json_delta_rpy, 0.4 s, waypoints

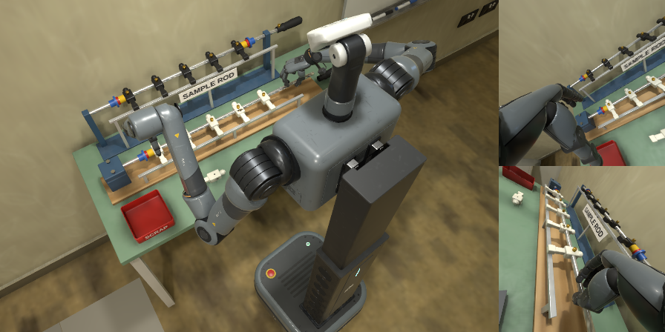R 529 -309 125, 3 3 -100, 71 70 5, 19, tips 17 30 123, 25 64 125, 6 65 124, -13 40 67. L 469 336 372, 0 0 -100, -100 0 0, 96, tips 17 13 122, 29 -106 123, 6 -107 125, -18 -107 121. Base. Camera -332 512 1390, 44 -30 -85, -61 -79 -4

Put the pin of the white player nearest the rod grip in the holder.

{"right": {"position": {"x": 27.3, "y": 75.3, "z": 5.0}, "rotation": {"roll": 0.5, "pitch": -0.8, "yaw": 25.8}, "thumb": {"thumb_x": 0.2, "thumb_y": -0.5, "thumb_z": -0.1}, "index": {"index_x": 0.0, "index_y": -0.6, "index_z": -0.1}, "middle": {"middle_x": 0.0, "middle_y": -1.3, "middle_z": -0.3}, "ring": {"ring_x": -0.2, "ring_y": 0.0, "ring_z": -0.6}}, "left": {"position": {"x": 0.1, "y": 0.0, "z": -0.1}}}
